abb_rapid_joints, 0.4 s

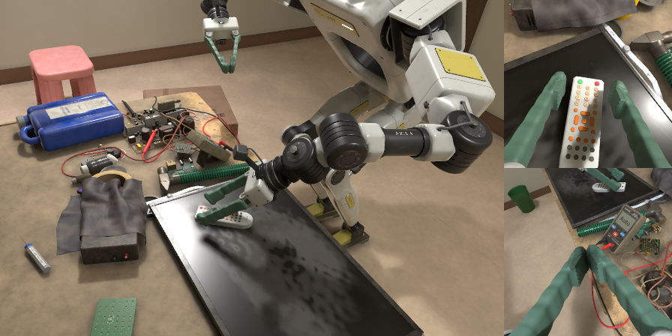R joints 153 39 -112 125 -13 -5 -75, 579 31 894, 24 85 -46, 96 -29 -4, 0. L joints 105 59 -56 84 -52 3 -111, 808 394 755, 60 -47 -64, -62 -79 0, 56. Torso joints 175. Camera 1139 1063 1425, -44 -67 -60, -87 50 7
T_ROB_R: MoveAbsJ [153.0,39.0,-111.6,125.0,-13.0,-4.6,-74.9], vmax, fine, tool0;
T_ROB_R: g_MoveTo 0.0;
T_ROB_L: MoveAbsJ [105.4,59.3,-55.9,84.1,-51.8,2.7,-111.1], vmax, fine, tool0;
T_ROB_L: g_MoveTo 55.8;
Set_torso [175.1];

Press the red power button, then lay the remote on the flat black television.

T_ROB_L: MoveAbsJ [104.5,58.5,-56.3,83.2,-50.4,2.4,-112.1], vmax, fine, tool0;
